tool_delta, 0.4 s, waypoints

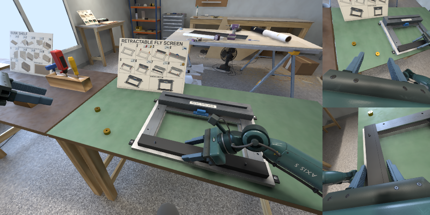R 93 418 296, -76 60 23, 29 0 96, 55. L -340 219 339, 55 64 54, 71 -1 -71, 64. Base. Head 2 38. Camera 449, 0 61 79, 100 0 0

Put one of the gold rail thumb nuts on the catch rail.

R534505448496499502509 L534531571516495486481 B500500500
